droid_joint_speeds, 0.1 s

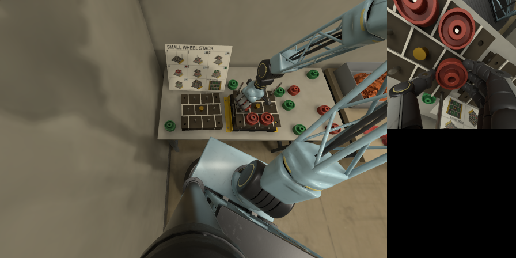R joints 8 25 27 133 -23 27 -109, 502 130 153, -1 1 -100, -84 55 2, 68, tips 0 -46 176, 30 33 178, 0 45 178, -30 36 178. Torso joints 565. Base. Camera -12 228 868, 29 15 -95, 45 -89 0

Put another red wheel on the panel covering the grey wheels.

[-0.09, 0.10, -0.11, 0.03, -0.12, -0.14, 0.10, 0.65, 0.000, 0.000, 0.000, 0.000, 0.000, 0.000, 0.000, 0.000, 0.000, 0.000, 0.000, 0.000, 0.000, 0.000, 0.000, 0.00]
